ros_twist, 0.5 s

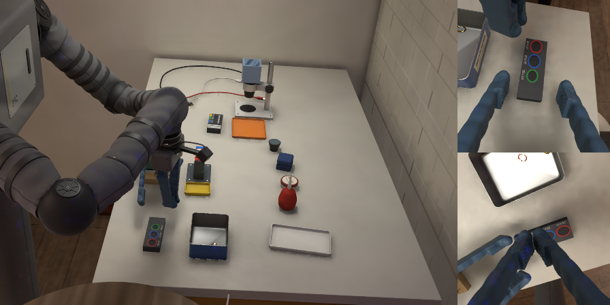R 475 -123 115, 6 5 -100, -20 -98 -6, 1. L 434 -63 67, 1 -71 -70, -100 -2 0, 62. Camera 610 -1240 944, -1 85 -52, 100 5 7

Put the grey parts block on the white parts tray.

right_twist: {linear: {x: 0.000, y: 0.000, z: 0.000}, angular: {x: 0.00, y: 0.00, z: 0.00}}
right_gripper: {position: 0.000}
left_twist: {linear: {x: -0.001, y: -0.010, z: -0.021}, angular: {x: 0.00, y: 0.00, z: 0.01}}
left_gripper: {position: 0.062}
